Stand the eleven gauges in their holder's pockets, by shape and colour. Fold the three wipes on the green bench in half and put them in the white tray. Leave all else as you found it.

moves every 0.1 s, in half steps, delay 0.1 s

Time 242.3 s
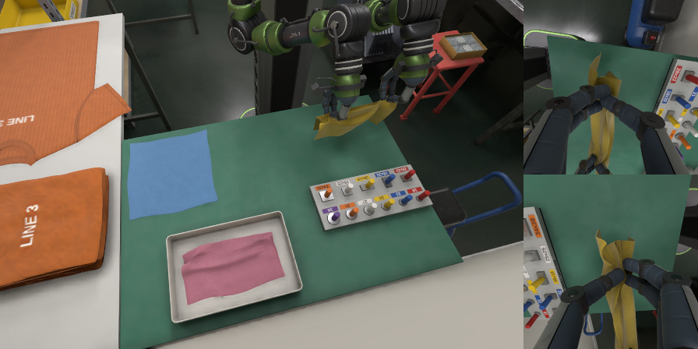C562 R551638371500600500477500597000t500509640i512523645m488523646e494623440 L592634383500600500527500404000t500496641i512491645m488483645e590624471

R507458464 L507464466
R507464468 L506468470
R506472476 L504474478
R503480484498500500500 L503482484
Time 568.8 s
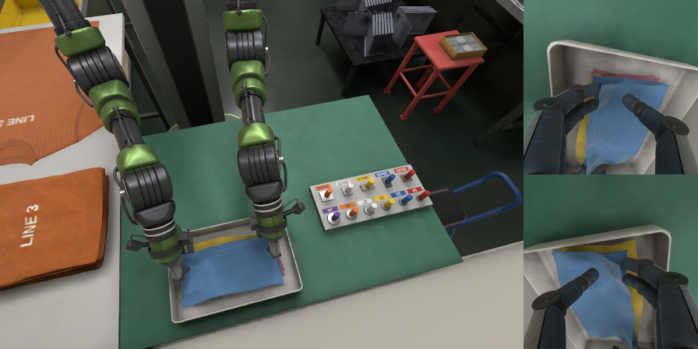C562 R454660282508599489487512598029t500476646i512522647m488523647e403608381 L503660293498599487532488406029t500524646i512478647m488477647e490610404

R494480524 L494480522
R494478524 L494478524
R494474524 L494474524
R494470524 L494468524
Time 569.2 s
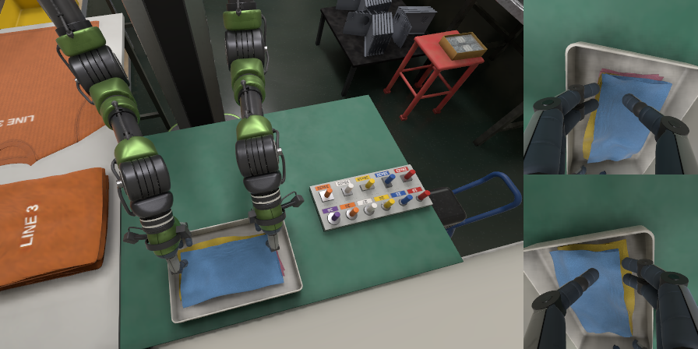C562 R453657285508599489487512598029t500476646i512522647m488523647e402610384 L503657296498599486532488406029t500524646i512478647m488477647e489612407

R494464524 L494462524
R494454524 L494456524
R496446524 L494448524
R496440524 L494440524
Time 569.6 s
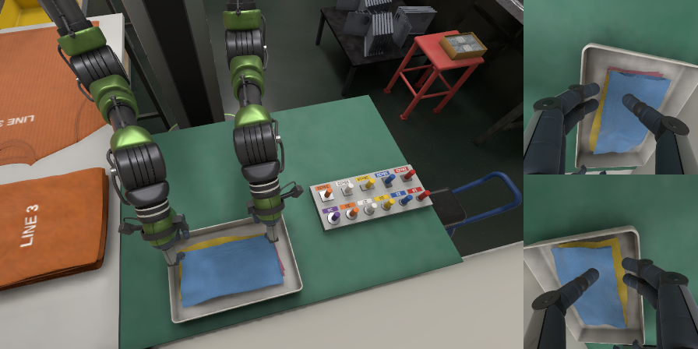C562 R452651289508599488487513598029t500476646i512522647m488523647e401611386 L502651300498599486532488406029t500524646i512478647m488477647e489613409

R496434524 L494432524
R494428524 L494428524
R494424524 L494424524
R494424522 L494424522
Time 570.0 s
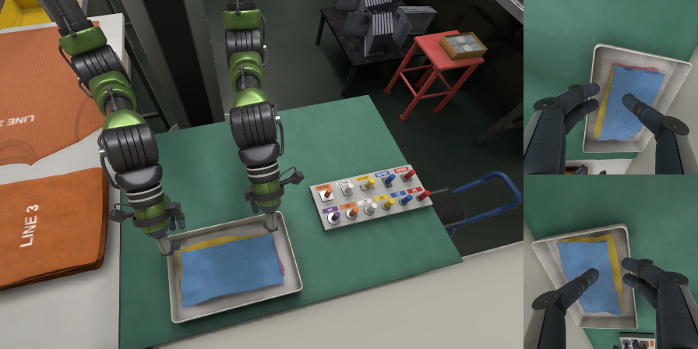C562 R452640292508599488487513598029t500476646i512522647m488523647e401612387 L501640303498599486532488406029t500524646i512478647m488477647e489614410

R494426520 L494426520
R495432518 L495434518
R495442516 L497442516
R497454514 L497454512
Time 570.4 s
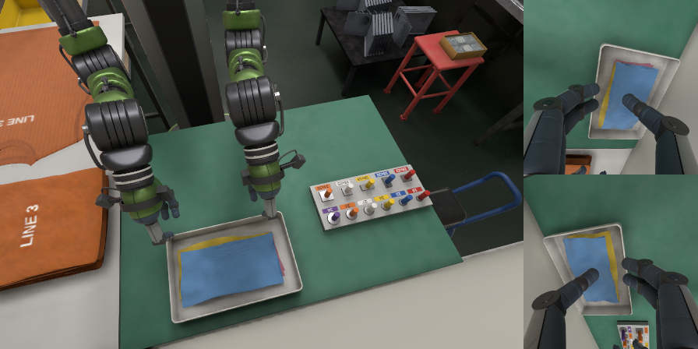C562 R451629295508599488487513598029t500476646i512522647m488523647e402611386 L500629306498599486532488406029t500524646i512478647m488477647e489613408

R497468510 L497466510
R498478506 L498476506
R498486504
hold
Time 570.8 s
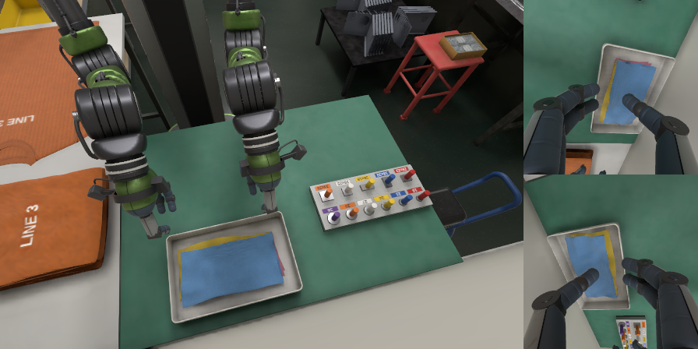C562 R451625296508599489487512598029t500476646i512522647m488523647e403610385 L500625307498599486532488406029t500524646i512478647m488477647e489612407

R500496502
hold
hold
R498498504t500494500i500506500m500506500 L500498506t500505500i500495500m500495500
R495496508t500486500i500514500m500514500 L499496508t500514500i500486500m500486500
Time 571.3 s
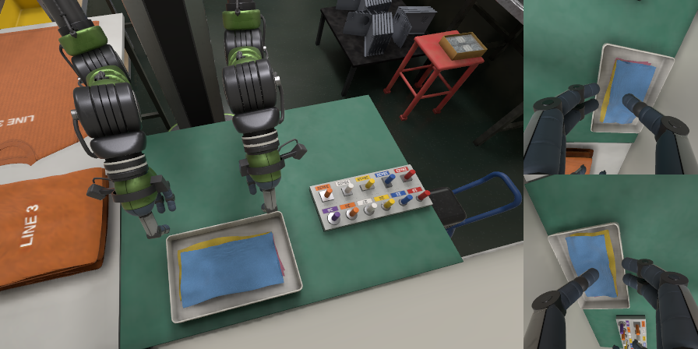C562 R451625296508599489487512598030t500476646i512522647m488523647e403610385 L500625307498599487532488406030t500524646i512478647m488477647e489612407

R489494511t500479500i500522500m500522500 L499494514t500521500i500479500m500479500
R485492517t500475500i500526500m500526500 L498492520t500525500i500474500m500474500
R480490521500502500500t500473500i500528500m500527500 L500490526500498500500t500527499i500472499m500473499
R478490526t500474500i500528499m500523500 L500488530t500527499i500476499m500474499
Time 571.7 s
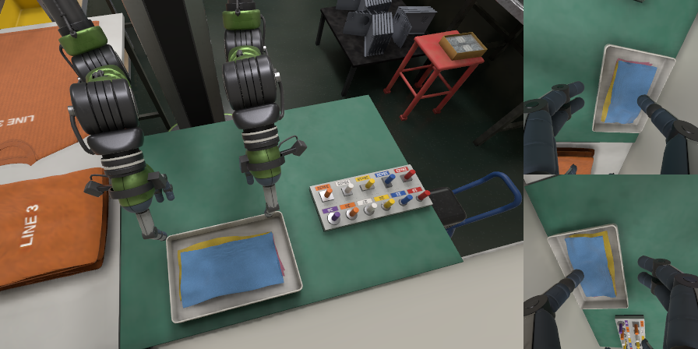C562 R449624297508599489487512598078t500452646i512547647m488547647e402611386 L500624309498599487532488406077t500548646i512454648m488454648e489613408

R474488530498502500500t500480500i500522499m500522499 L499486536498496500500t500521500i500480500m500480500
R471486532498502500500t500488500i500514499m500515499 L499486540
R467484534t500493499 L499486544t500507500i500491500m500492500
R467484536500504500500 L501484544498498500500m500496499
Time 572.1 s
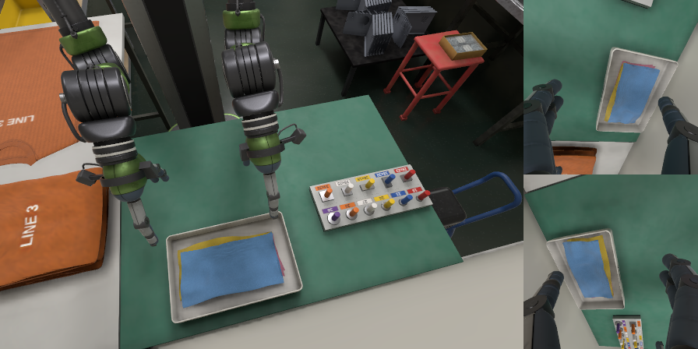C562 R445622302508599488488513598126t500427646i512574646m488574646e399613390 L500622315498599486534487407126t500573646i512429647m488428647e488615412

R467482538 L500484546500496500500
R467484540500504500500 L500482546
R467482538 L501482544500496500500
R467484538 L498484546
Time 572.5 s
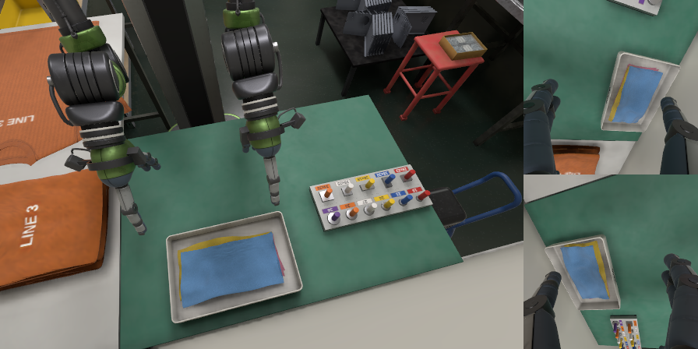C562 R440620308508599487490513599126t500425645i512574647m488574646e397616394 L500619322499599485536487408126t500575646i512426647m488426646e488617417

R467482538500502498500 L498484546498496500500
R467484538 L498482546
R465484537500504500500 L500482546
R465484537 L500482546500498500500
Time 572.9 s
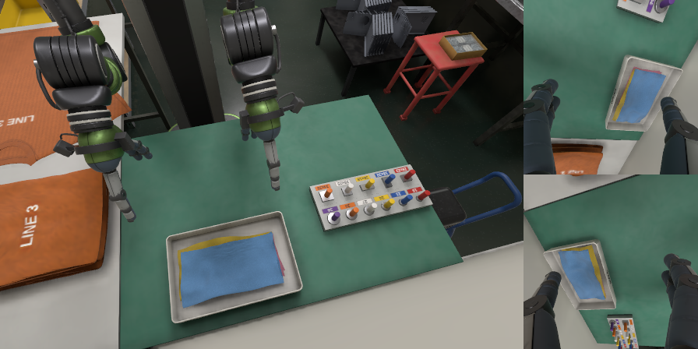C562 R435617314509599487491514599126t500425645i512574647m488574646e394617397 L500617329499599484537486408126t500575646i512426647m488426646e488618421

R465484537500504500500 L500484546500496502500
R465482537 L500484546
R467482538498502500500 L500484546500496500500
R467484538498502500500 L500484546
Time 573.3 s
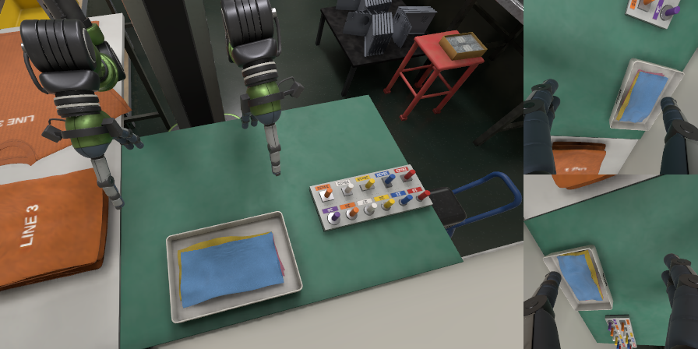C562 R429615319508599486493514599126t500425645i512574647m488574646e391619401 L501615336498599484539486409126t500575646i512426647m488426646e488619425

R467484538 L501484544500496500500
R467484538500502500500 L499484544
R469484534500502500500 L499484542
R471486532500504500500 L499486538500498500500
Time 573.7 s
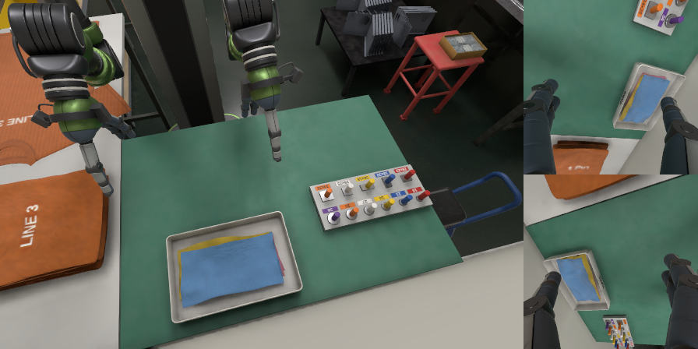C562 R425612324509599486494515599126t500425645i512574647m488574646e389620404 L501612342499599484540485410126t500575646i512426647m488426646e488620428

R476488528 L499488532
R480490525 L500490528500498500500
R485492517 L500492522
R489494513 L501494516
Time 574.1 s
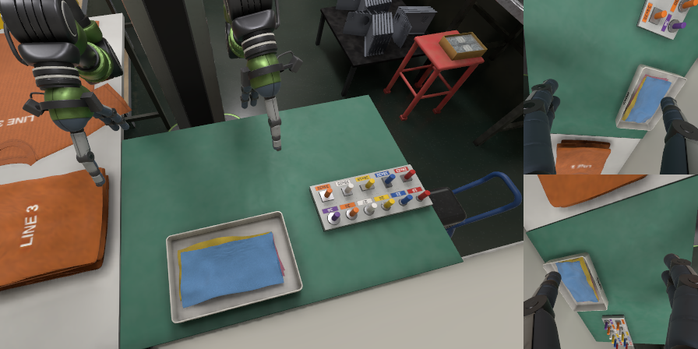C562 R421611328508599485495515599126t500425645i512574647m488574646e388621406 L501611346499599483541485410126t500575646i512426647m488426646e487621430

hold
hold
hold
hold
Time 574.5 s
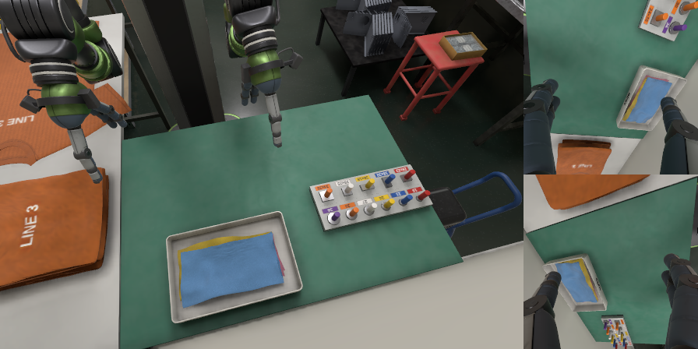C562 R420610329508599486495515599126t500425645i512574647m488574646e387621407 L501610348499599484541485410126t500575646i512426647m488426646e487621431

hold
L498498502
hold
hold
